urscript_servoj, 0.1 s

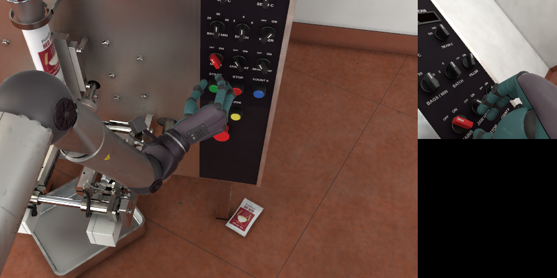R joints 8 76 -11 81 27 -77 73, 728 -230 738, 100 0 0, 0 -93 36, 19, tips 15 30 124, 23 64 126, 6 63 125, -10 41 66, -21 39 60. Torso joints 504. Camera 26 -315 1483, 60 7 -80, 15 -99 2
servoj([0.1340, 1.3294, -0.1960, 1.4187, 0.4680, -1.3481, 1.2679])
rq_move(206)
set_thumb([0.015, 0.030, 0.124])
set_index([0.023, 0.064, 0.126])
set_middle([0.006, 0.063, 0.125])
set_ring([-0.010, 0.041, 0.066])
set_little([-0.021, 0.039, 0.060])
set_torso([0.504])

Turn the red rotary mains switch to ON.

servoj([0.1288, 1.3293, -0.1937, 1.3377, 0.4819, -1.2861, 1.2127])
rq_move(205)
set_thumb([0.015, 0.030, 0.125])
set_ring([-0.010, 0.041, 0.067])
